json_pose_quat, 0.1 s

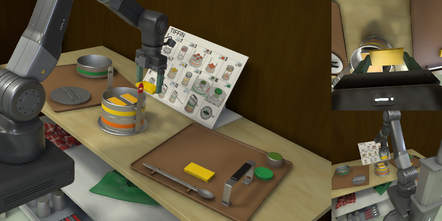R 555 -4 925, 0 0 -100, 3 -100 0, 86. Base. Camera -431 -1011 1552, 65 60 -46, 71 -69 10
{"arm": {"position": [0.555, -0.004, 0.925], "rotation": [0.002, 1.000, 0.014, 0.001], "gripper": 0.086}, "base": [0.000, 0.000, 0.000]}

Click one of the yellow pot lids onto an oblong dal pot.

{"arm": {"position": [0.539, 0.036, 0.932], "rotation": [0.003, 1.000, 0.001, 0.000], "gripper": 0.073}}
